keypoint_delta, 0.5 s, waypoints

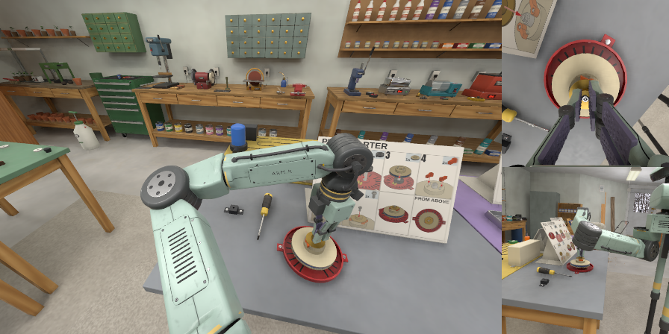R 187 418 304, -1 100 0, 29 0 -96, 10. Base. Camera 511, 0 55 83, 100 0 0

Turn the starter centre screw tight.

R500499500495500514505500486 B500500500
